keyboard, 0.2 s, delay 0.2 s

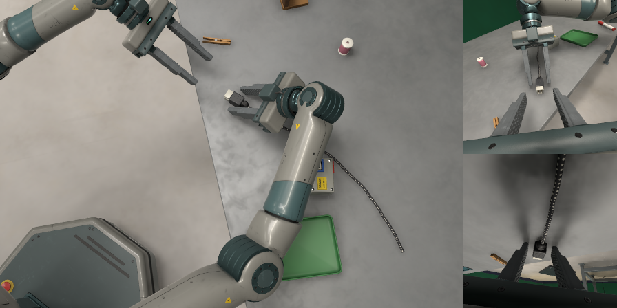R 20 934 384, -58 74 33, -49 0 -87, 50. L -76 862 436, 71 59 -39, -48 0 -88, 57. Camera 955, 0 97 26, 100 0 0

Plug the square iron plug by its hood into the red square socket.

R> d4 r7 s2 L> a1 r1 s2
